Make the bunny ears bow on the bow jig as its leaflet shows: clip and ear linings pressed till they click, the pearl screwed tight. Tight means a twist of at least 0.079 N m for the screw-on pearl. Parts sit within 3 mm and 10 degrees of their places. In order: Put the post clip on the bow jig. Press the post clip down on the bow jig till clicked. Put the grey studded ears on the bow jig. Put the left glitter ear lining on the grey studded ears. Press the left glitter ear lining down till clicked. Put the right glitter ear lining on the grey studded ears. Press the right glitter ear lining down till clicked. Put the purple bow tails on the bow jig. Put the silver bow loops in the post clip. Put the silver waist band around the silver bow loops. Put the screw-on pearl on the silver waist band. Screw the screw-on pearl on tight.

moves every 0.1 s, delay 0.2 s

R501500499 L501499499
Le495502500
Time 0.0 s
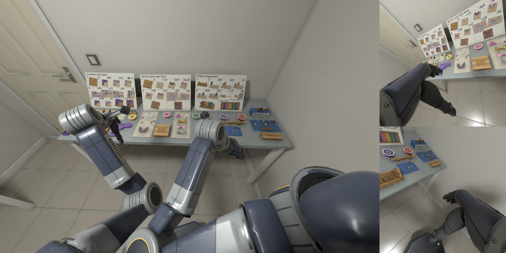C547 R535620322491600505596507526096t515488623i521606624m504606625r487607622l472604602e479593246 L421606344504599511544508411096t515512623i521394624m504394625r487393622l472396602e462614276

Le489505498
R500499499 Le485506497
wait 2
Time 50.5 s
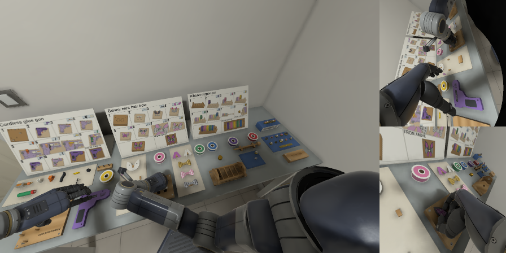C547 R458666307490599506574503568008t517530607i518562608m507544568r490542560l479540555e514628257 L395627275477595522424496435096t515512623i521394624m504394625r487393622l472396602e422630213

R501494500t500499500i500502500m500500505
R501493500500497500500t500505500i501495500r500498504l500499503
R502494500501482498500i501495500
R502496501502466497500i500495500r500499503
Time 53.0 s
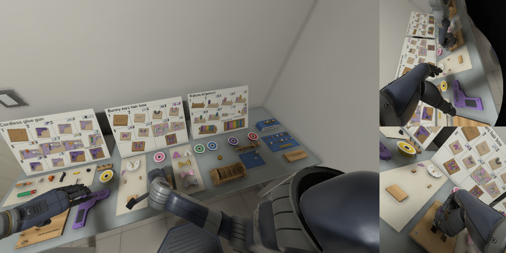C547 R457665308498600505456494590000t518538606i519555608m506543574r490540566l479539559e543635255 L395627275477595522424496435096t515512623i521394624m504394625r487393622l472396602e422630213

R502503499500504500500
R502503499500508500500i499501500
R501503499500510500500
R501502499500510500500i499501501
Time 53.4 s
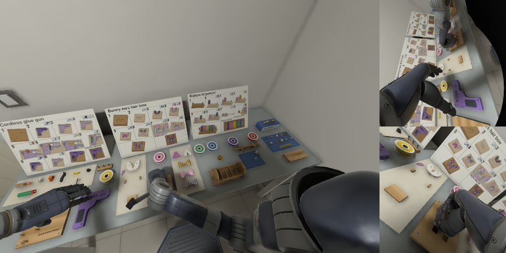C547 R457665308497600506461494592000t517539606i519555607m506543574r490540566l479539559e542635256 L395627275477595522424496435096t515512623i521394624m504394625r487393622l472396602e422630214

hold
R502502500500502499500
R502500500i499501501
R502498500
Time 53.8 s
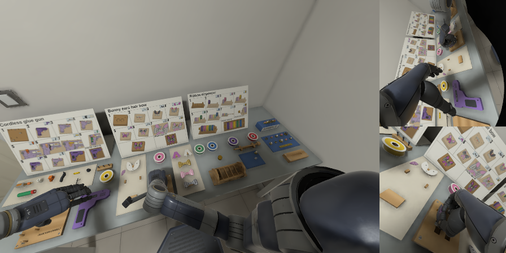C547 R457665308498600506469493595000t517539606i519555607m506543574r490540566l479539559e540635256 L395627275477595522424496435096t515512623i521394624m504394625r487393622l472396602e422630214

R502494500500498500500t500498501
R502490500500495500500t500499501
R503490500500491500500
R504492500500489501500t500501500i500500499
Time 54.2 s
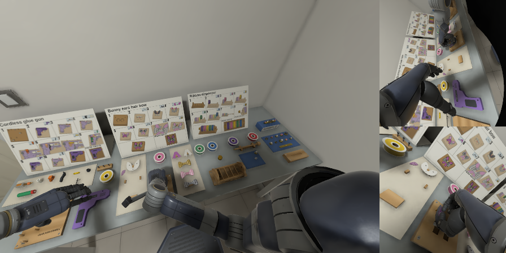C547 R458663308498600506466494594000t517537607i518556608m506543574r490540566l479539559e540635256 L395627275477595522424496435096t515512623i521394624m504394625r487393622l472396602e422630213

R504495501500493500500
R503498500500497500500
hold
Ri500500501
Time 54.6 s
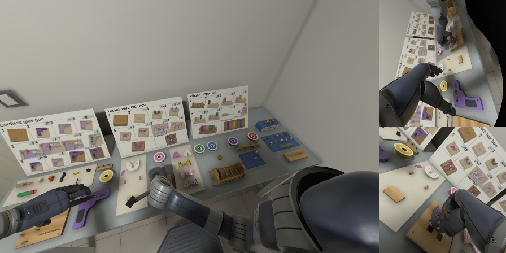C547 R459661308498600506456494590000t518538607i519556607m506543574r490540566l479539559e542635255 L395627275477595522424496435096t515512623i521394624m504394625r487393622l472396602e422630213

hold
hold
R499504499
R497509498
R497509498
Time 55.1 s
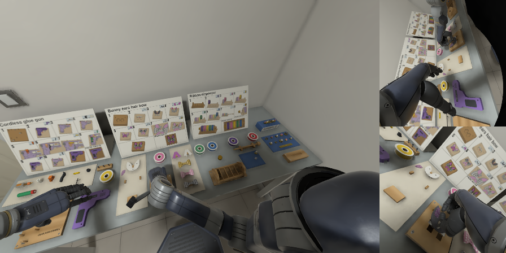C547 R458662308498600506456494590000t518538607i519556608m506543574r490540566l479539559e542635255 L395627275477595522424496435096t515512623i521394624m504394625r487393622l472396602e422630213

R500507499
R501505499
R501504499500499500500
R501503499500497500500
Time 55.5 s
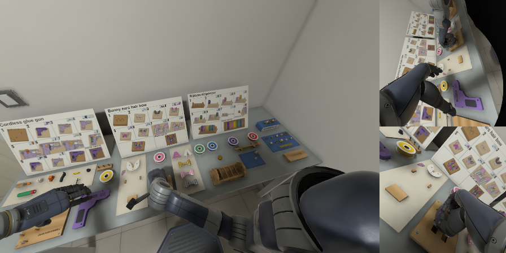C547 R457665308497600506456494590000t517538607i519556608m506543574r490540566l479539559e543635255 L395627275477595522424496435096t515512623i521394624m504394625r487393622l472396602e422630213

R502503500500495500500t500499500
R502504500500496500500
hold
R502507499
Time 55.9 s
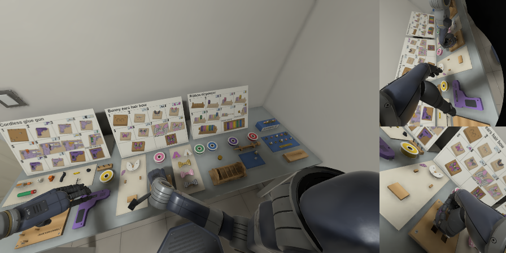C547 R457665308496600506451493587000t517538605i519555607m506543574r490540566l479539559e544635255 L395627275477595522424496435096t515512623i521394624m504394625r487393622l472396602e422630214

R502510499
R502512499t500499502i499501501
R502514499t501498502
R502515499t501501501i500499500m500500499r500500498l500500499
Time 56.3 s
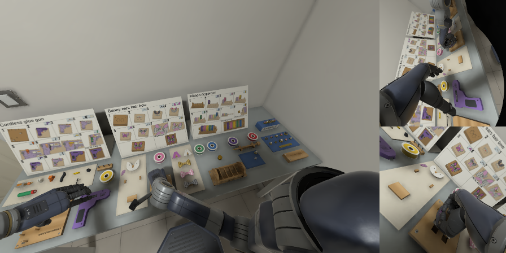C547 R457666308496600507451492587000t517539604i519555606m506543574r490540566l479539559e544635255 L395627275477595522424496435096t515512623i521394624m504394625r487393622l472396602e422630214

Rt501501501i500498500m500500497r500500497l500500497
Rr500500497l501500497
R503513499m500500497r500500497
Rm500500497r500500497l501501498
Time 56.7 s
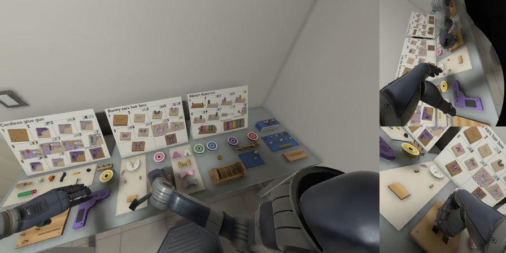C547 R456666309495600507451492587000t517540603i519553605m506544572r490540564l479539557e544635255 L395627275477595522424496435096t515512623i521394624m504394625r487393622l472396602e422630214

hold
R504512498m500500497r500501497l500500498
R503505498
R503497498m500500497l500501498
R503490499m500501498r499501499
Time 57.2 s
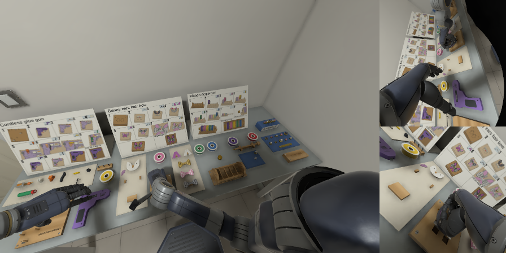C547 R457666308496600506451493587000t517541604i519554606m506544567r490541559l479540554e544635255 L395627275477595522424496435096t515512623i521394624m504394625r487393622l472396602e422630214

R501484500500499500500
R493480502503495506500t500498500i499502500m500500501r500500501l501500501
R482479506506489512500t500493501i499508501m500498504r500499504l500500502
R466483511510482516500t500489502i498511501m500500504l501498506
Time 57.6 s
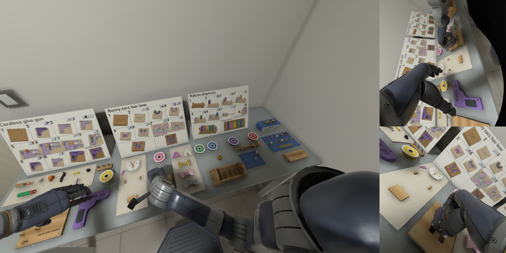C547 R456660308493599507449490585000t518539605i519554606m506544566r490541559l479541553e543635255 L395627275477595522424496435096t515512623i521394624m504394625r487393622l472396602e422630213

R453488516513476517500t500490503i499510501m500500503l500499505
R446493519513473510500t500495501m500500502r500500502l500499504
R444496520510474501500i500502500m500500505r500500502
R445500519504475492500t500500499m500500504r500500502e443486531
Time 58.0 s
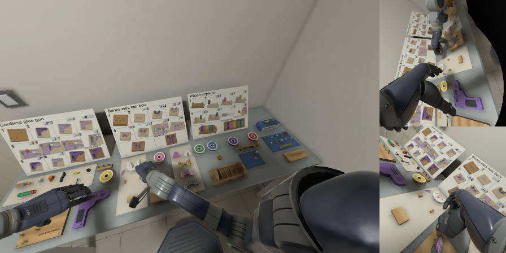C547 R433655317470594517425466557011t517529607i518566608m506543571r490540563l478539559e538635258 L395627275477595522424496435096t515512623i521394624m504394625r487393622l472396602e422630213

R448503518499477485500r500500502
R456506515496480483500
R466510513494484484500
R477512509493488487500
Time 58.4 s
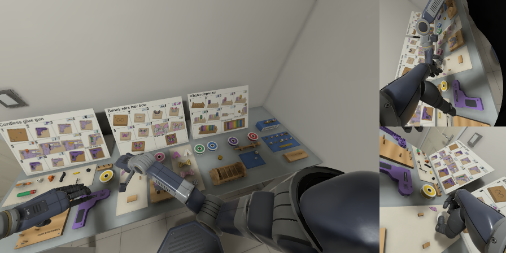C547 R414657323484598509407482532011t518529606i518566608m506543574r490540566l478539560e513624274 L395627275477595522424496435096t515512623i521394624m504394625r487393622l472396602e422630213

R489511503496493492500
R498509500
R501506499
hold
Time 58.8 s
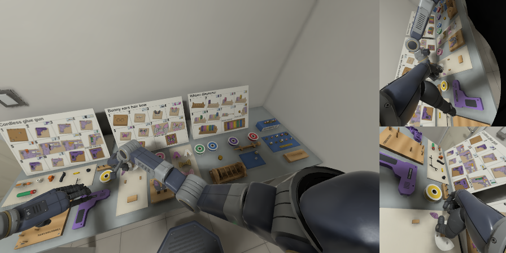C547 R408662326497600501402497522011t518529606i518566608m506543574r490540566l478539560e502614282 L396627274477595522424496435096t515512623i521394624m504394625r487393622l472396602e423630213

hold
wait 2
R501507499
R501515500
R501516500
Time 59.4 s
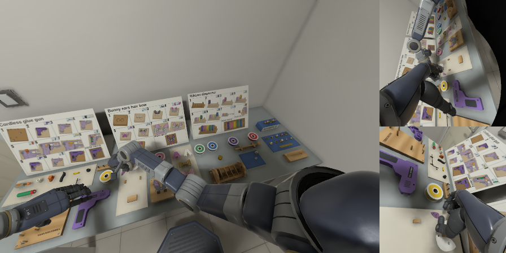C547 R408664326497600501403496522011t518529606i518566608m506543574r490540566l478539560e502614282 L396627275477595522424496435096t515512623i521394624m504394625r487393622l472396602e422630213

R501513500
R501510499
R501507499t500504500i500496500
R501504499t500505500i500495500
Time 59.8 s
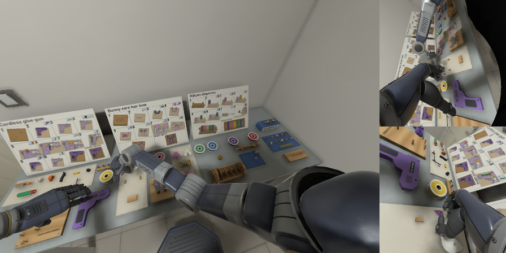C547 R408670326497600501403497522011t518529606i518566608m506543574r490540566l478539560e502614282 L396627275477595522424496435096t515512623i521394624m504394625r487393622l472396602e422630213

R501502499
R501502499500499500500i501495500
Ri500495500
Ri500498500
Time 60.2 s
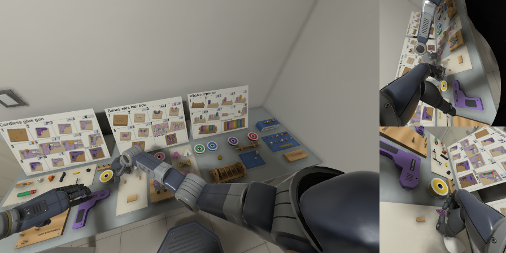C547 R407671326496600501402496522004t517533606i518561608m506543574r490540566l478539560e501613282 L395627275477595522424496435096t515512623i521394624m504394625r487393622l472396602e422630213

Rt500499499i500499499m500500499
R503502499t500501498i500498498m500500497r500500497l501500497
R503501499
R502497499t500503499i500496499m500500497r500500497
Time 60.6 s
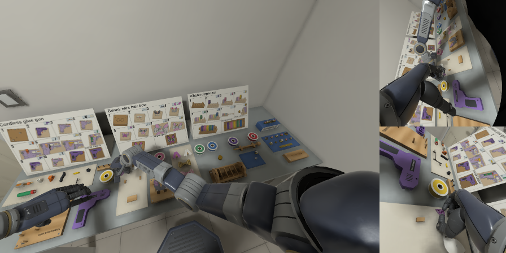C547 R407671326496600501402496521004t518532606i518560608m506543574r490540566l478539559e501613282 L396627275477595522424496435096t515512623i521394624m504394625r487393622l472396602e422630213

R502491499m500500497r500500497l500500498
R503484498501497501500
R507480497502492502500i501496498m500500497r500500497l500500498
R515480496505481505500
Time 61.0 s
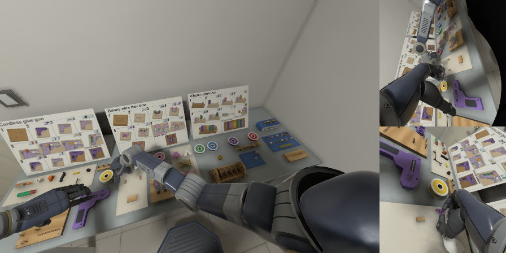C547 R408669326496600501402496521004t518533606i518560608m507544570r490540562l479539556e502614282 L396627275477595522424496435096t515512623i521394624m504394625r487393622l472396602e422630213

R523483493508470508500m500500497r500501498l501501498
R528486492511462509500
R530489492513459507500
R531492491514458505500
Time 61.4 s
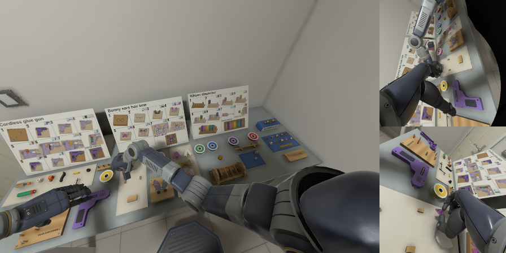C547 R416660323484598510403486478004t518533606i518560608m507544566r490541559l479540554e511620282 L396627275477595522424496435096t515512623i521394624m504394625r487393622l472396602e422630213

R530494491515458503500t500502499m500501500r499501499l500501499
R530495491515458500500
R531495491515458498500
R531496492515458496500
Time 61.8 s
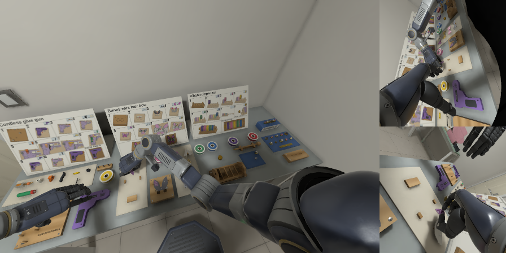C547 R428657320471594518436495424004t518533606i518560608m507544566r490541558l479541553e516621286 L395627275477595522424496435096t515512623i521394624m504394625r487393622l472396602e422630213

R530497492515459493500
R530498493514459491500
R530499493512459489500
R530499493510459487500
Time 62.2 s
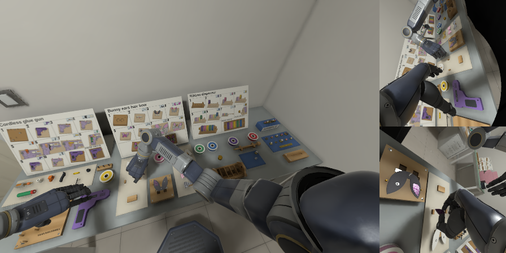C547 R441656316467592519493518402004t518533606i518560608m507545566r490542558l479541553e517618291 L395627275477595522424496435096t515512623i521394624m504394625r487393622l472396602e422630213

R529500493509460486500
R523500495506466488500
R517500496503473490500e497489512
R515500496503477490500e502483522
